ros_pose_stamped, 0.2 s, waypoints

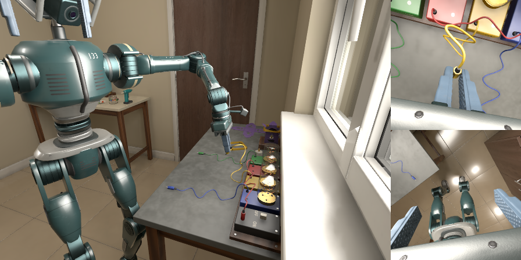R 399 -118 543, 0 0 -100, 0 -100 0, 110. L 477 374 141, 21 9 -97, 39 -92 0, 11. Base. Camera 897 -258 508, -64 68 -36, 73 68 -1
right_pose: {position: {x: 0.3995, y: -0.1184, z: 0.5435}, orientation: {x: 1.000, y: 0.000, z: 0.000, w: 0.000}}
right_gripper: {position: 0.1100}
left_pose: {position: {x: 0.4769, y: 0.3740, z: 0.1412}, orientation: {x: -0.973, y: -0.200, z: -0.114, w: 0.023}}
left_gripper: {position: 0.0110}
base: {forward: 0.0000, left: 0.0000, turn_left: 0.000}

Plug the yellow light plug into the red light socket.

right_pose: {position: {x: 0.3992, y: -0.1178, z: 0.5438}, orientation: {x: 1.000, y: 0.000, z: 0.000, w: 0.000}}
left_pose: {position: {x: 0.4988, y: 0.3944, z: 0.1412}, orientation: {x: -0.960, y: -0.196, z: -0.194, w: 0.038}}
left_gripper: {position: 0.0003}
base: {forward: 0.0002, left: -0.0005, turn_left: 0.000}
